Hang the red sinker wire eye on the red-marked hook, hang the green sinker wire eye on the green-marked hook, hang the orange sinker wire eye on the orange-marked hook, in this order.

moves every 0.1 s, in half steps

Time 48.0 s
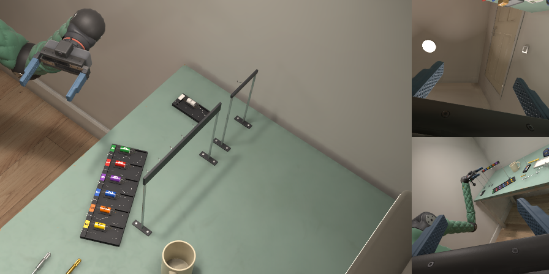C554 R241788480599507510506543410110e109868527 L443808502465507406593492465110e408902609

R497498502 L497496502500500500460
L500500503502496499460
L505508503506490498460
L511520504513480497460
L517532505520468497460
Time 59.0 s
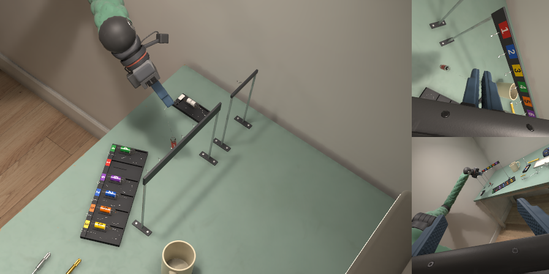C554 R241788479599507510506543410110e109868527 L517830516564567462511443419006e444829653

hold
L498496501
hold
hold
hold
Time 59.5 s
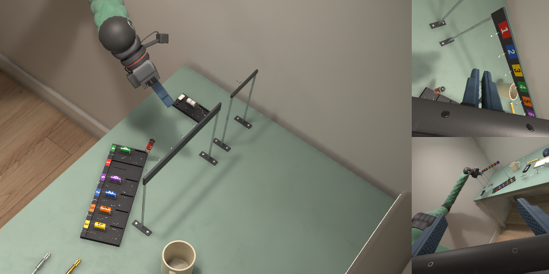C554 R241788480599507510506543410110e109868527 L517830516564567462511443419006e444829653

hold
hold
hold
hold
hold
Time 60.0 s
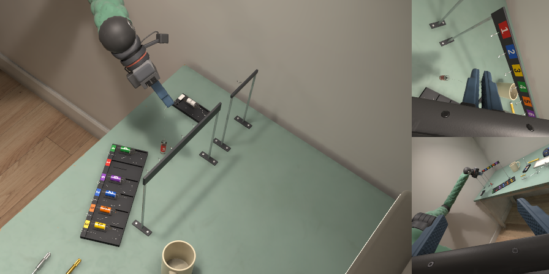C554 R241788480599507510506543410110e109868527 L517830516564567462511443419006e444829653

hold
hold
hold
hold
hold
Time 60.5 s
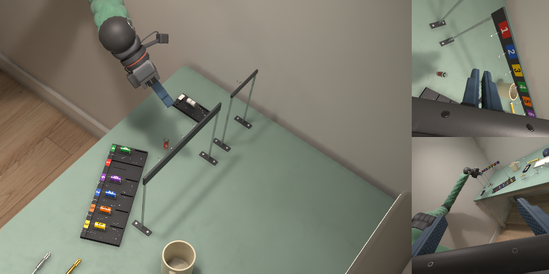C554 R241788480599507510506543410110e109868527 L517830516564567462511443419006e444829653

hold
hold
hold
hold
hold
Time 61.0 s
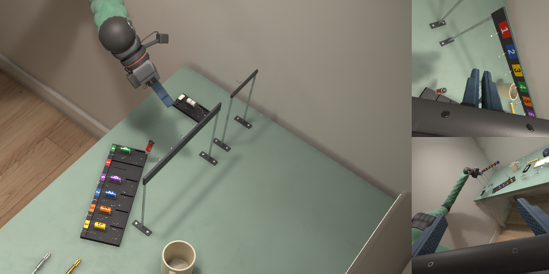C554 R241788479599507510506543410110e109868527 L517830516564567462511443419006e444829653

hold
Le503506488
Le502518483
Le500530480
L497496500
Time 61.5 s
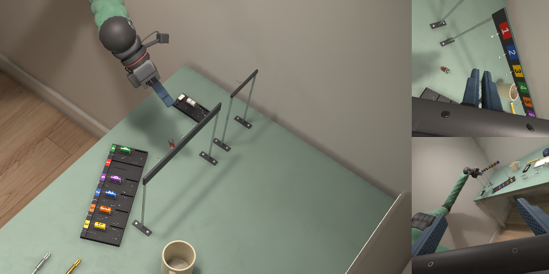C554 R241789480599507510506543410110e109868527 L518830517564567462511443419006e444830652

hold
hold
L498494501
hold
hold
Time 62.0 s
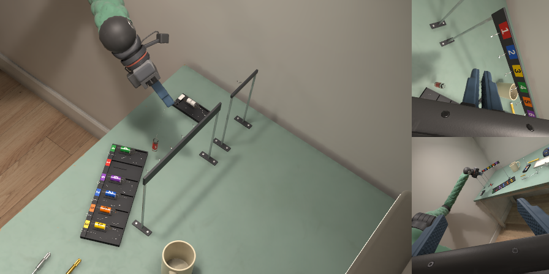C554 R241788480599507510506543410110e109868527 L518830517564567462511443419006e444830652

hold
hold
hold
hold
hold
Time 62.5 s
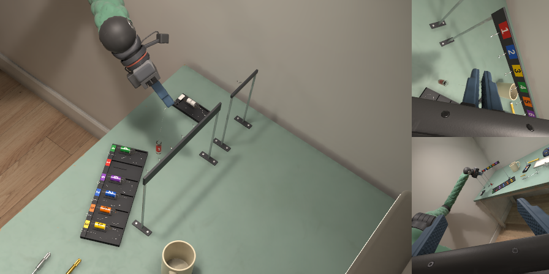C554 R241788480599507510506543410110e109868527 L518830516564567462511443419006e444830652

hold
hold
hold
hold
hold
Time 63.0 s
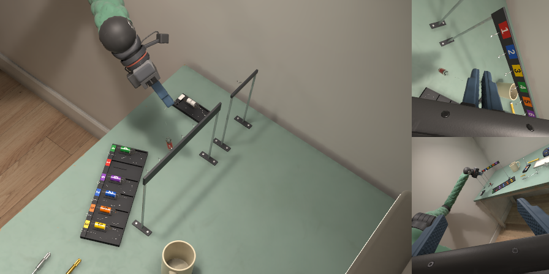C554 R241788480599507510506543410110e109868527 L518830516564567462511443418006e444830652

hold
L497496502
hold
hold
L498494501
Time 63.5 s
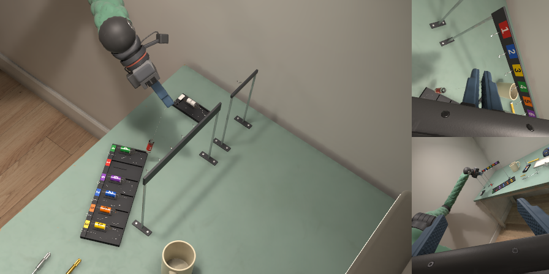C554 R241788480599507510506543410110e109868527 L517830516564567462511443418006e444830652

hold
hold
hold
hold
hold
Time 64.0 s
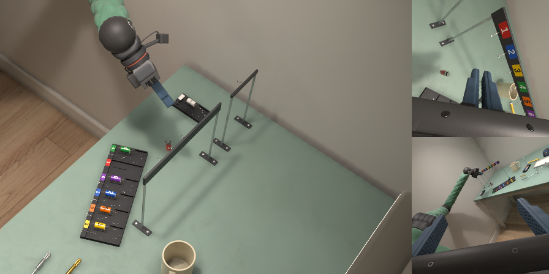C554 R241788480599507510506543410110e109868527 L517830516564567462511443419006e444830652

hold
hold
hold
hold
hold
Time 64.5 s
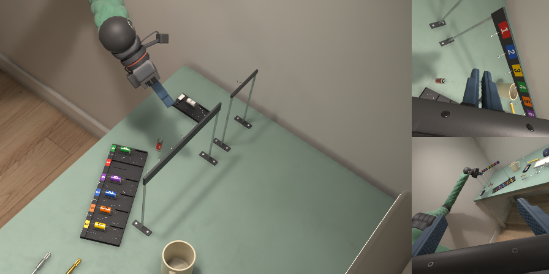C554 R241788480599507510506543410110e109868527 L517830516564567462511443419006e444830652

hold
hold
hold
hold
hold
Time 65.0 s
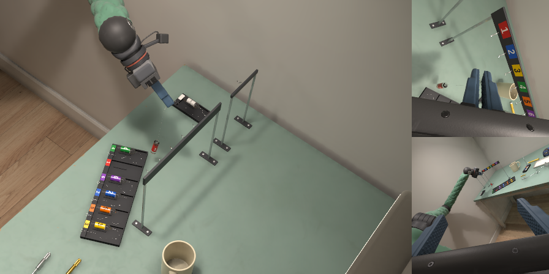C554 R241788480599507510506543410110e109868527 L517830516564567462511443419006e444830652

hold
hold
hold
hold
hold
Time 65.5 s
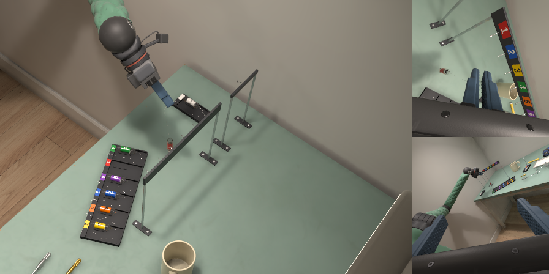C554 R241788480599507510506543410110e109868527 L517830516564567462511443419006e444830652

hold
hold
hold
hold
hold
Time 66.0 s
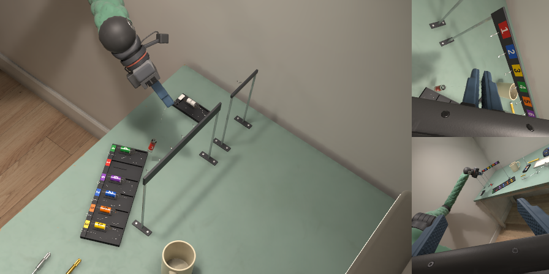C554 R241788480599507510506543410110e109868527 L517830516564567462511443419006e444830652

hold
hold
hold
hold
hold
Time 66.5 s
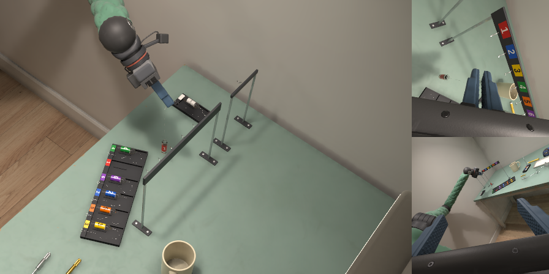C554 R241788480599507510506543410110e109868527 L517830516564567462511443419006e444830652

hold
hold
hold
hold
hold
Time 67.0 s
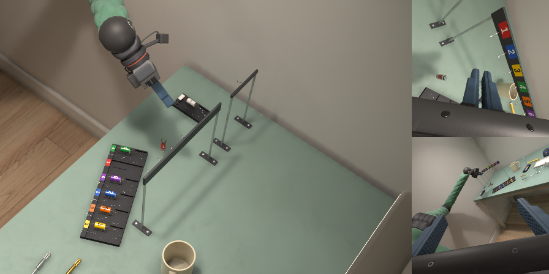C554 R241788480599507510506543410110e109868527 L517830516564567462511443419006e444830652

hold
hold
hold
hold
hold
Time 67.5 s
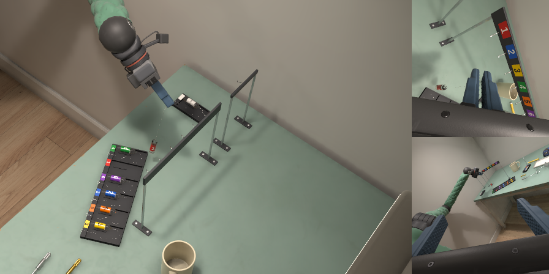C554 R241788480599507510506543410110e109868527 L517830516564567462511443419006e444830652

hold
hold
hold
hold
hold
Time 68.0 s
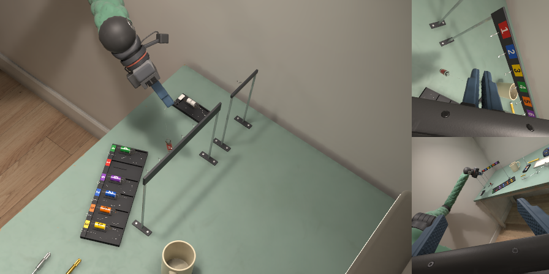C554 R241788480599507510506543410110e109868527 L517830516564567462511443419006e444830652

hold
hold
hold
hold
hold
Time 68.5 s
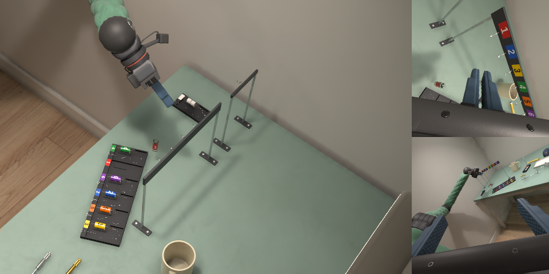C554 R241788480599507510506543410110e109868527 L517830516564567462511443419006e444830652

hold
hold
hold
hold
Le501510489
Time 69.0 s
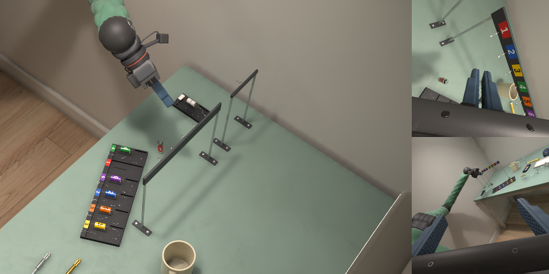C554 R241788480599507510506543410110e109868527 L517829516564567462511443418006e444830652

Le499526483
Le498534481
L497496502e498532478
Le498530478
Le497532477
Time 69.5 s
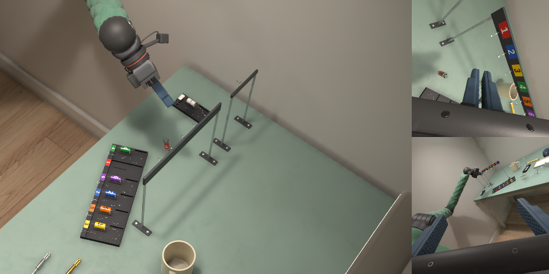C554 R241788480599507510506543410110e109868527 L517829516564567462511443418006e443839648

Le496536475
Le496534475
Le496532475
Le496532472
Le495534471
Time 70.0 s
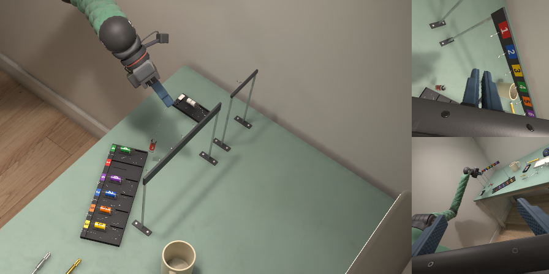C554 R241788480599507510506543410110e109868527 L517829516564567462511443419006e441849642

Le493534472
Le494532469
Le494532469
Le493534468
L498496501e493530468
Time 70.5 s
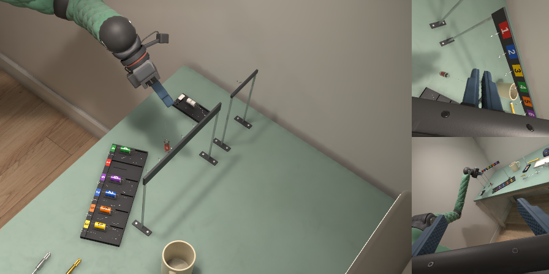C554 R241788480599507510506543410110e109868527 L518830517564567462511443419006e438860635

Le497516480
hold
L497496502
hold
hold
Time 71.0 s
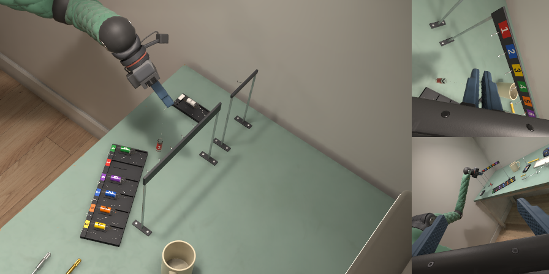C554 R241788480599507510506543410110e109868527 L517830516564567462511443419006e437862633

hold
hold
hold
hold
hold
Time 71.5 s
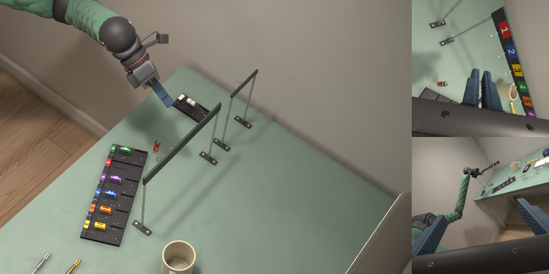C554 R241788480599507510506543410110e109868527 L517830516564567462511443418006e437862633

hold
hold
hold
hold
hold
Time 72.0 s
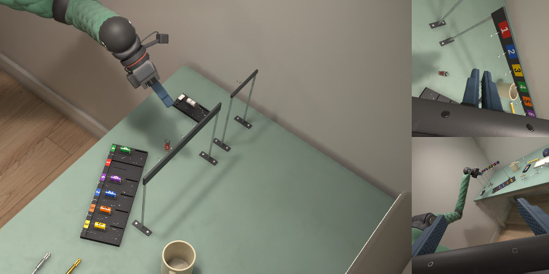C554 R241788480599507510506543410110e109868527 L517830516564567462511443419006e437862633

hold
hold
hold
L504494502503504498500
L511494501507510492500
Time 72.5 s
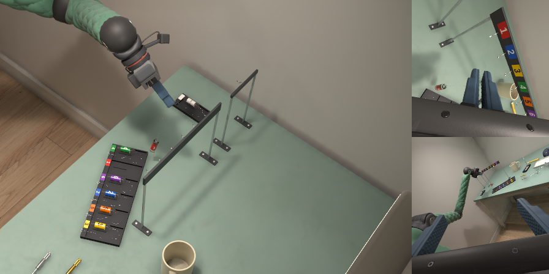C554 R241788480599507510506543410110e109868527 L518829516564566462508444417006e437861633

L523494500512518486500
L533492500516526482500
L538492500520530480500
L541492501521532476500
L541492501522532473500
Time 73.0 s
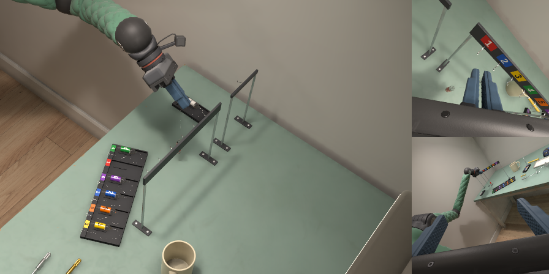C554 R241788480599507510506543410110e109868527 L529829516566561456476462411006e439856637

L538492500522532473500
L536494500520528477500
L528494501517522479500
L516494500512516486500
L508494501505508493500
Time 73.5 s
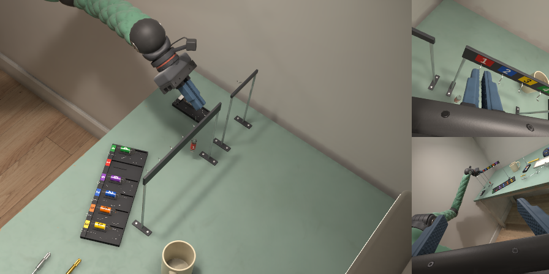C554 R241788480599507510506543410110e109868527 L537828515566556451451482415006e441850640

hold
hold
L497496502499500498500
hold
hold
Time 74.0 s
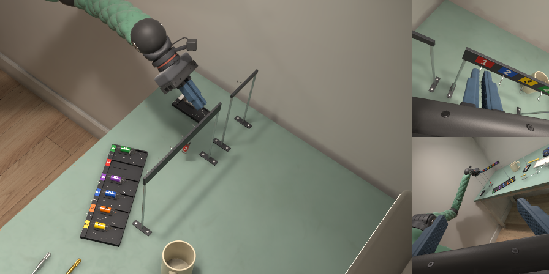C554 R241788480599507510506543410110e109868527 L537828515567556450451483415006e441850640

hold
hold
hold
hold
hold
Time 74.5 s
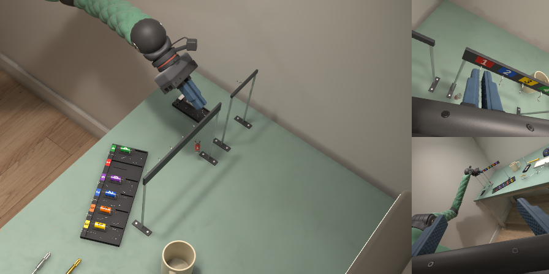C554 R241788480599507510506543410110e109868527 L537828515567556450451483415006e441850640

hold
hold
hold
hold
hold
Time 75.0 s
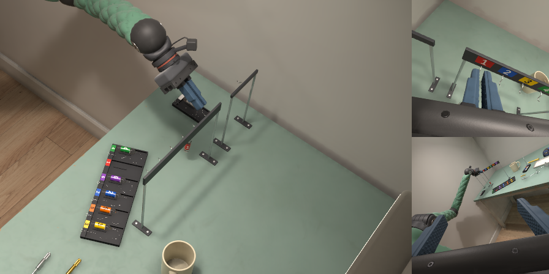C554 R241788480599507510506543410110e109868527 L537828515567556450451483415006e441850640

hold
hold
hold
hold
hold
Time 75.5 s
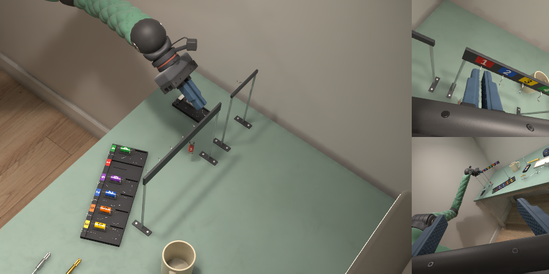C554 R241788480599507510506543410110e109868527 L537828515567556450451483415006e441850640

hold
hold
hold
hold
hold
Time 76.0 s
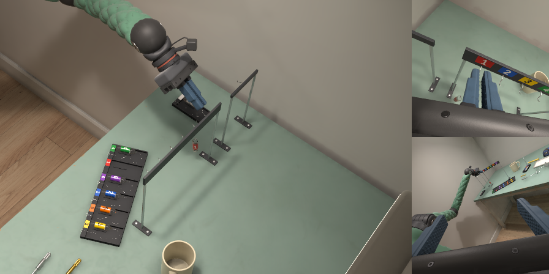C554 R241788480599507510506543410110e109868527 L537828515567556450451483415006e441850640

hold
hold
hold
hold
hold
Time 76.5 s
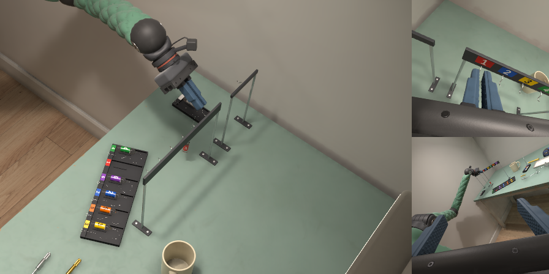C554 R241788480599507510506543410110e109868527 L537828515567556450451483415006e441850640

hold
hold
hold
hold
hold
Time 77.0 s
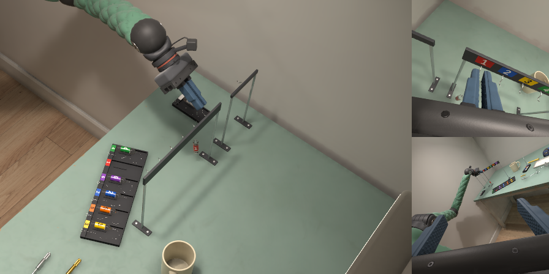C554 R241788480599507510506543410110e109868527 L537828515567556450451483415006e441850640

hold
hold
hold
hold
hold
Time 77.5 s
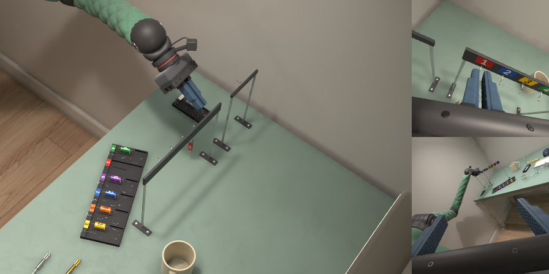C554 R241788480599507510506543410110e109868527 L537828515567556450451483415006e441850640

hold
hold
hold
hold
hold
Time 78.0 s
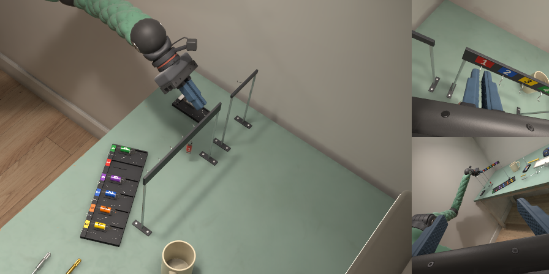C554 R241788480599507510506543410110e109868527 L537828515567556450451483415006e441850640

hold
hold
hold
hold
hold
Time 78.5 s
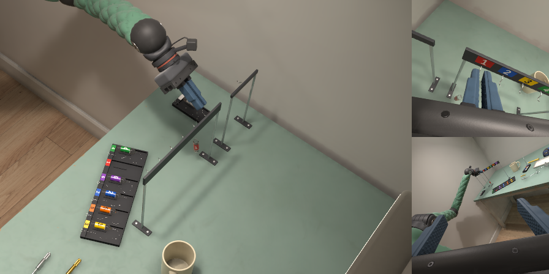C554 R241788480599507510506543410110e109868527 L537828515567556450451483415006e441850640

hold
hold
hold
hold
hold
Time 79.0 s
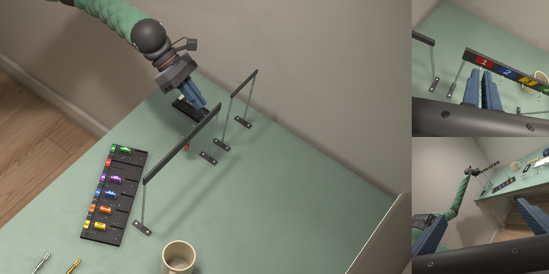C554 R241788480599507510506543410110e109868527 L537828515567556450451483415006e441850640

hold
hold
hold
hold
hold
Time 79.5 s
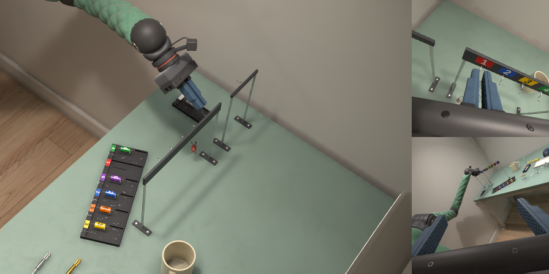C554 R241788480599507510506543410110e109868527 L537828515567556450451483415006e441850640

hold
hold
hold
hold
hold
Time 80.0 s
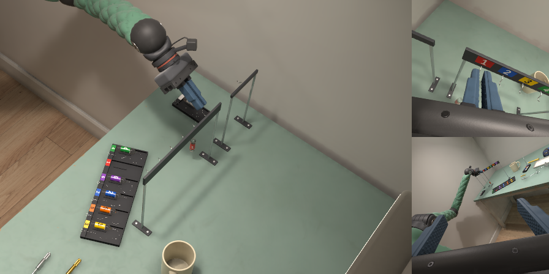C554 R241788480599507510506543410110e109868527 L537828515567556450451483415006e441850640

hold
hold
hold
hold
hold
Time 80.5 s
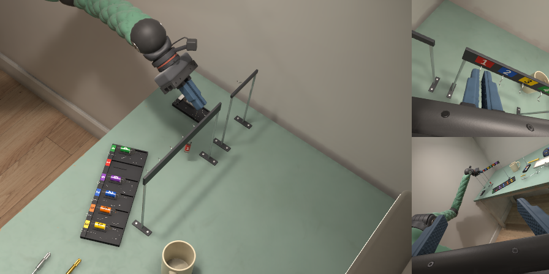C554 R241788480599507510506543410110e109868527 L537828515567556450451483415006e441850640

hold
hold
hold
hold
hold
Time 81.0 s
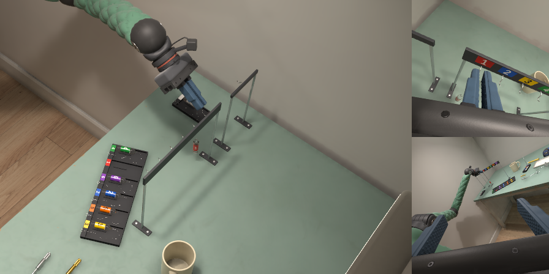C554 R241788480599507510506543410110e109868527 L537828515567556450451483415006e441850640

hold
hold
hold
hold
hold
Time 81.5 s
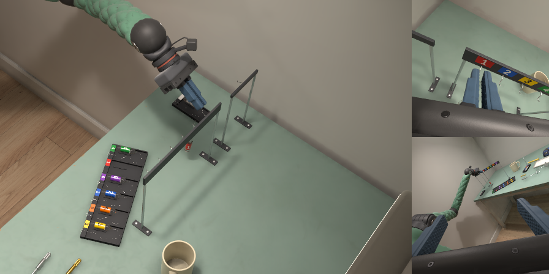C554 R241788480599507510506543410110e109868527 L537828515567556450451483415006e441850640

hold
hold
hold
hold
hold
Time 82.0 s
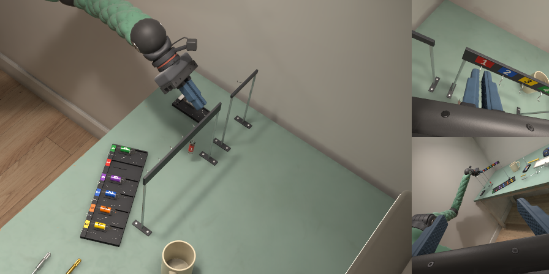C554 R241788480599507510506543410110e109868527 L537828515567556450451483415006e441850640

hold
hold
L503500500
L506504498
L508508497
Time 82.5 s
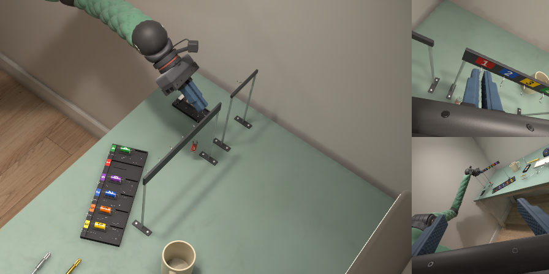C554 R241788480599507510506543410110e109868527 L538829515566556450451483415006e441850640

L509510495
L508506497
L505500496
L503498498
L503498498
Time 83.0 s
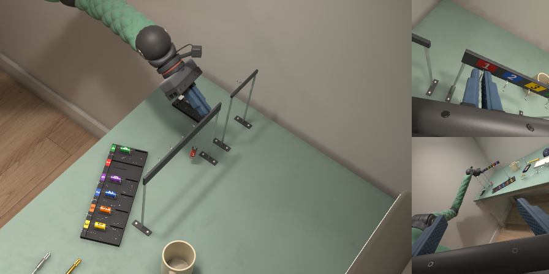C554 R241788480599507510506543410110e109868527 L541832513566556450451483415006e442849639

L502498499
L500498500
hold
hold
hold
